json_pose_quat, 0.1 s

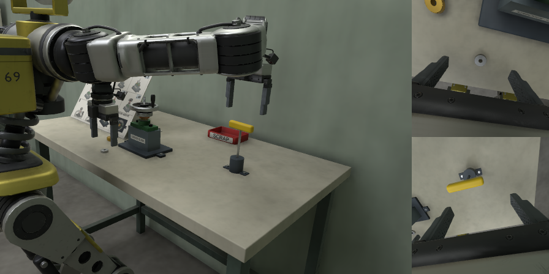R 435 -350 214, 0 0 -100, 1 -100 0, 104. L 241 71 50, 1 0 -100, 0 -100 0, 110. Base. Camera -297 -838 388, 72 62 -30, 66 -74 6
{"right": {"position": [0.435, -0.350, 0.214], "rotation": [0.001, 1.000, 0.003, -0.002], "gripper": 0.104}, "left": {"position": [0.241, 0.071, 0.050], "rotation": [0.001, 1.000, -0.001, 0.003], "gripper": 0.110}, "base": [0.000, 0.000, 0.000]}

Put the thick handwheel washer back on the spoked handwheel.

{"left": {"position": [0.241, 0.070, 0.041], "rotation": [-0.002, 1.000, -0.001, 0.000], "gripper": 0.070}}
